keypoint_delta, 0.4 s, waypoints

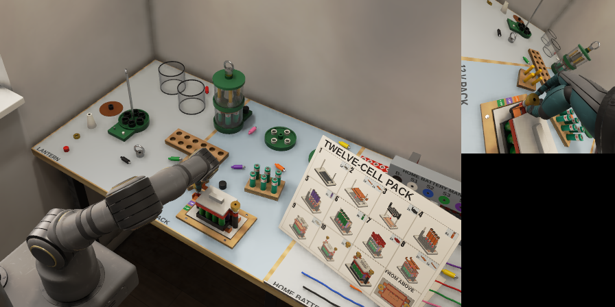R -87 1101 1023, -4 100 1, -4 -1 100, 11, tips 11 22 104, 13 55 105, 5 38 53. Base. Camera 2029, 0 69 72, 100 0 0

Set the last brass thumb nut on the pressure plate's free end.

R498500499493500514507500490t502510498i502491497m500500500 B499499500
